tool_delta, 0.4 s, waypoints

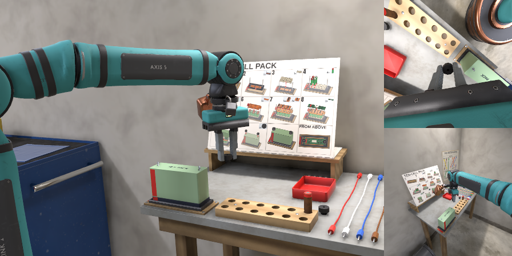R 74 266 994, 0 100 0, -95 0 -32, 24. Base. Camera 412, -1 19 98, 100 7 0

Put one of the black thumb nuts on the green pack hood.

R477543497500500458490 B500500500
